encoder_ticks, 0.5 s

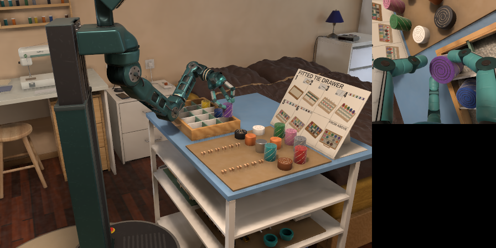R joints -47 40 90 -82 -97 -129, 548 203 140, 46 -44 -77, -56 54 -63, 42, tips 0 -21 148, 29 17 152, -29 17 152. Torso joints 500. Base. Camera 134 -1371 724, 12 91 -39, 99 -14 -3
1518,2505,3070,1116,943,578,42,0,-21,148,29,17,152,-29,17,152,500,0,0,2048

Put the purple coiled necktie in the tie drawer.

1516,2494,3060,1118,941,598,27,0,-20,147,13,8,146,-12,7,145,500,0,0,2048
